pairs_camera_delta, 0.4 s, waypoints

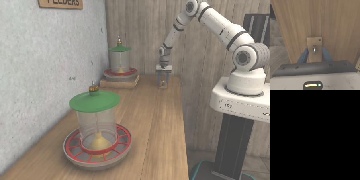R 210 -68 1419, 1 92 39, -99 -5 14, 47. Base. Camera 1296, -1 -93 -37

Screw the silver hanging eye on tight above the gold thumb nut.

position x=+0 y=+20 z=+8 rotation rx=+0.1 ry=+0.1 rz=+0.5 grip=-38 | base forward=+0 left=+0 turn_left=+0.0
